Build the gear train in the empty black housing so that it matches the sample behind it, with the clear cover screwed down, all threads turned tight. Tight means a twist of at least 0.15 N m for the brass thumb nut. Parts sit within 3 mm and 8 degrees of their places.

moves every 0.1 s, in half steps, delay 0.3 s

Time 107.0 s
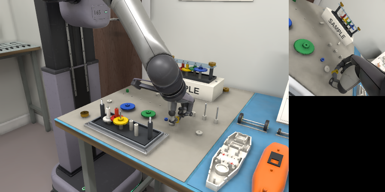C524 R524578388500600500566500575001t515528590i515547592m505537556r491534550e473486409

R427466488503496496500e461440472
R399454486505494497500e446426465
R379446483505492497500e434420465
R371442483505492497500
R373442483505492495500
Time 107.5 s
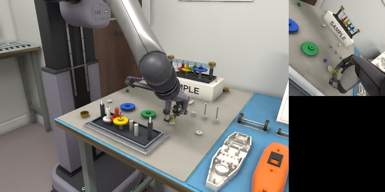C524 R520576387501600500566499576001t515528590i515547592m505537554r491535549e470481407

R379448484505492497500
R405470488505494497500
R434492491504494499500
R466504497
R486504499
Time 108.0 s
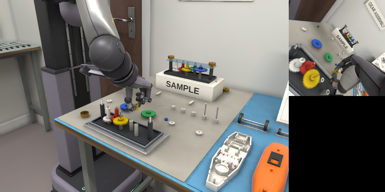C524 R493565383504600503561495579001t515528590i515547592m506537554r491536548e455465401

hold
hold
hold
hold
R502502502
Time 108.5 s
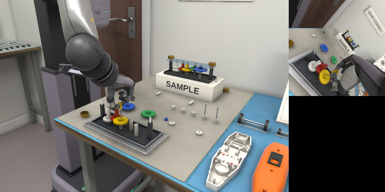C524 R484564382505600506559493580001t515528590i515547592m506537554r491536548e451464399

R502506500
R502508500
R500508502
R500506502
R500504502
hold
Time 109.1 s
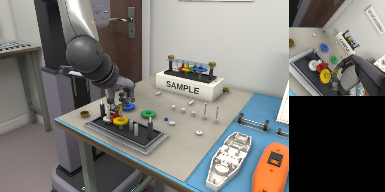C524 R485565381505600506559493580001t515528590i515547592m506537554r491536548e452464399

hold
hold
R500508502
R500516502
R500526502
R500528502
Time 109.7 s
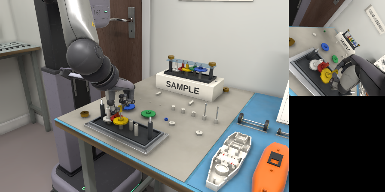C524 R485566381505600506559493580001t515528590i515547592m506537554r491536548e452465398

R499522504
hold
hold
hold
Rt500503499
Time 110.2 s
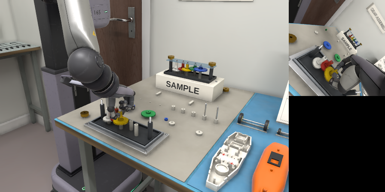C524 R485571382505600506559493580001t515528590i515547592m506537554r491536548e452469398

Rt500501500i500499500
Rt500499500i500501500
Rt500498500i500502500
Rt500496500i500503500
Rt500495501i500504500
Rt500495500i499507499m500499503r500499503
Rt500498500i499505500m500500505r500499504
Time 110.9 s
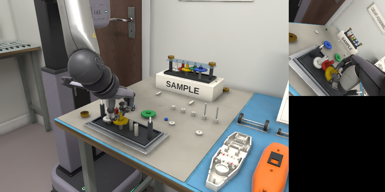C524 R484571382505600506559493580003t515527590i515548592m506538554r491536548e453470397

Rm500500505r500499505
Rt500501500m500500505r500499504
R500494502r500499503
R500480502e492486500
R504462503t500504500i500497500m500500501r500500501e491470506
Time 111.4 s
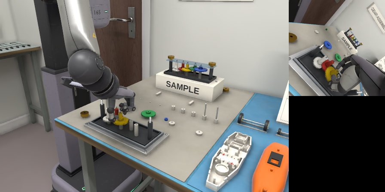C524 R484571382505600506559493580011t514522591i514555592m506537559r491535552e453470397

R521436508500502502500t500502499i500497499e497452516
R542420514498504502500t500503500i500497500
R577436523498506502500t500501499i500498499
R604466532497508504500t501503499i501496498m500500498r500500498
R623494536497510504500t500499500i500499500m500500501r500500501
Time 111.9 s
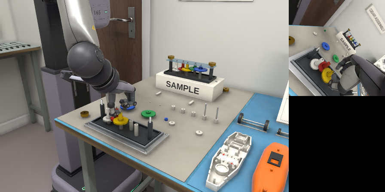C524 R485566382505600505559493580007t514525590i515554592m506537562r491534555e452465398

R631510538497512504500t500501499i500497499m500500499r500500499
R631514540498512502500t500499501i500502501m500500501r500500501
R631516540498512502500t500500501e563546535
R630516542496512501500e560550536
R631516540496512501500e560560538
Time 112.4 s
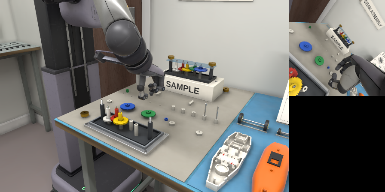C524 R506559387502600503564496577004t515526590i515551591m506537562r491534555e462462406

R627516539496510501500e557568542
R617516535498510502500e549576542
R588522529e533572531
R557526519498504500500
R526522511
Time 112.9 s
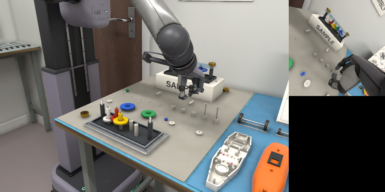C524 R533563395500600501570499571005t515526591i515552591m506537562r491534555e475474414

hold
R502502502
hold
hold
hold
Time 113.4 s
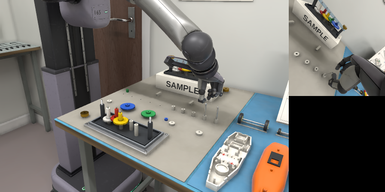C524 R545568399500600500572500569005t515526591i515552591m506537562r491534555e480485418

hold
hold
R498498500
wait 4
R499508504
R499518504500502500500
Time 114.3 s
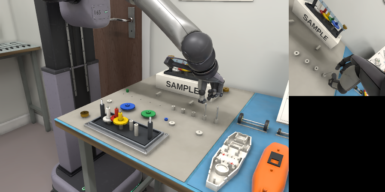C524 R545568398500600500572500569005t515526591i515552591m506537562r491534555e480486418

R499526504
R500526502
R498518502
hold
hold
Rt500504500i500496500
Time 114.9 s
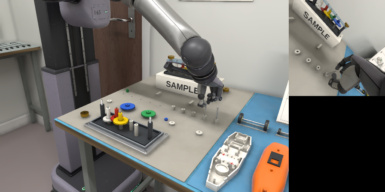C524 R545571399500600500573500569005t515526591i515552591m506537562r491534555e480489418

Rt500505500i500495500
Rt500505500
Rt500501499i500499499
Rt500503498i500497498m500500498r500500498
Rt500498500i500499500m500500501r500500501
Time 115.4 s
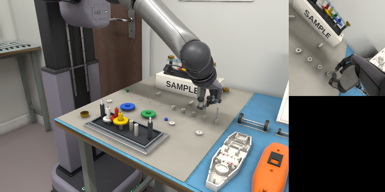C524 R545573398500600500573500569001t515529591i515550592m506537562r491534555e480490418

Rt500501499i500497499m499500500r500500499
Rt500502499i500496499m500500497r500500498
Rt501504498i501496498m500500497
Rm500500497
Rm500500497r500500498
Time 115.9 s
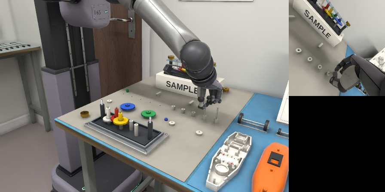C524 R545573398500600500573500569000t515531590i516547591m505537562r491534555e480490418

R500494502t500503499i500497499r500500498
R500490502m500500497r500500498
R500486502r500500498
R500486502i501496499m500500498r500501498
Rt500504499m500500498r500501498
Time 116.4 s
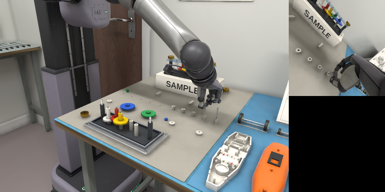C524 R545573398500600500573500569000t515532589i516545590m505537557r491534551e480490418

hold
hold
Ri500496497m500501499r500501498
hold
hold
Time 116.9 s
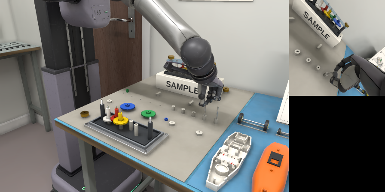C524 R545571398500600500573500568000t515532590i516545591m505537554r491535549e480488418

R500488502
R498480502
R490472500500498500500
R474470495
R448472484500494500500
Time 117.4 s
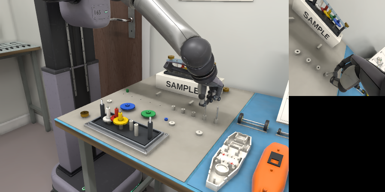C524 R545570398500600500573500569000t515532590i516545591m505538553r491536547e480488418

R419476474500492498500
R394478467502490498500e453432458
R383480463502490498500
R377478462502488498500
R375480461502488498500
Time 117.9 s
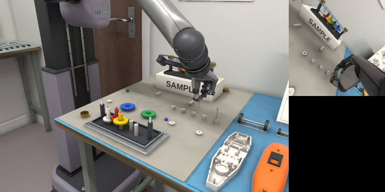C524 R538565396500600500571500570000t514532590i516545591m505538553r491536547e478478416

R375480461502488498500
R377480462505488497500
R381480463504488499500e436472465
R390484466502488498500
R417498476
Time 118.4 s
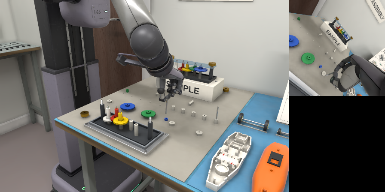C524 R513561387502600502565497576000t514532590i516545591m505538553r491536547e466466407

R446512485
R474514495
R490508498502498500500
hold
hold
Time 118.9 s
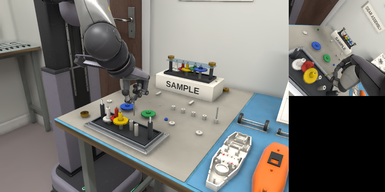C524 R493560381504600503560495580000t514532590i516545591m505538553r491536547e455462401

hold
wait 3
R501500504t502504498i501496498
hold
hold
R500498502
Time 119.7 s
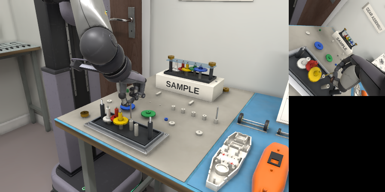C524 R491561380504600504559494580000t514532590i516545591m505538553r491536547e455464400

hold
hold
R500500502498500500500t500502499i500498499m500500501r500500501
R500500502496500497500i500498500m500500502r500500502
R500502502m500499503r500499503
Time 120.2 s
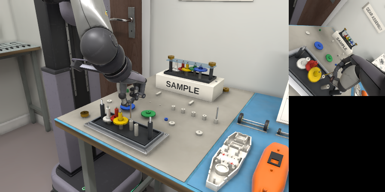C524 R492561380504600504559494580000t516532590i516545591m505538553r491536547e455464401

R499502504496500497500
R500502502496500497500
R500502502497500495500
R500504502497500495500
R500506502
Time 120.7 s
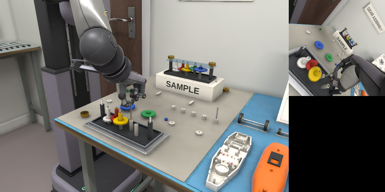C524 R492562380505600503559495581000t515532590i516545592m505537555r491535549e454464400

R500506502
R500506502
hold
hold
hold
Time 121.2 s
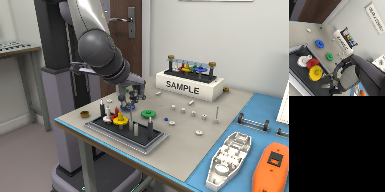C524 R492563380507600501559495581000t515532590i516545592m505537556r491535550e454464400

R500496502i501496498
R500492502t500503499i501496497
R502488502m500501499r500500499
R502486502t500502500i500498499m500501500
Ri500498499m500500501r500500501
hold
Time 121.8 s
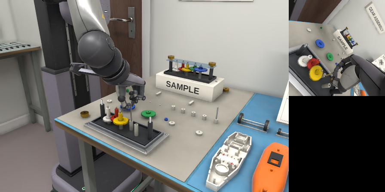C524 R491563380507600501559495581000t515532590i516544592m505537556r491535550e454464400

hold
hold
R499498504502500502500
R499496504504500503500
R497496504505500505500
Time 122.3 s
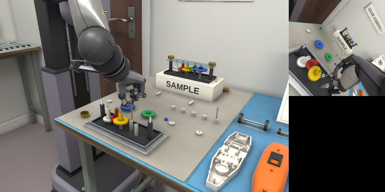C524 R492561380507600501559495581000t515532591i516545592m505537557r491535550e454463400

R498496502505500505500
hold
hold
hold
R501502504
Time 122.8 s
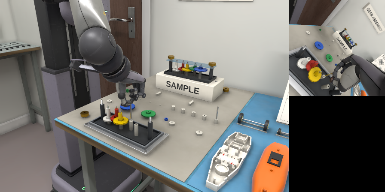C524 R491561380505600504559494580000t515532591i516545592m505537557r491535550e454463401

R501506504
R502510502
R500510502
R500508502
R500504502
R500502502
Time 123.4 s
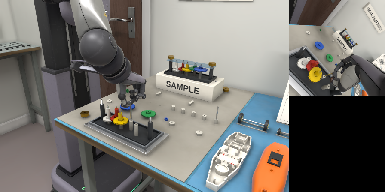C524 R491562380504600504559494580000t515532591i516545592m505537557r491535550e455464400

hold
hold
hold
R500504502
R502510502500500502500
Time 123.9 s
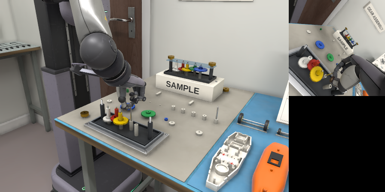C524 R491564380504600504559494580000t515532591i516545592m505537557r491535550e455465400

R502518502
R502526502
R499526504
R500524502
R500514502
hold
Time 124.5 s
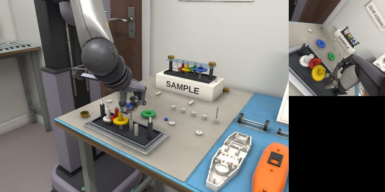C524 R492567380503600504559495580000t515532591i516545592m505537557r491535550e456468400

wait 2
Ri500498499
Rt500501500i500499500
Rt500499500i500501500
Rt500498500i500502500
Rt500496500i500504500
Rt500495500i500505500
Ri499506500m500500503r500499502
Rt500498500m500500504r500499504
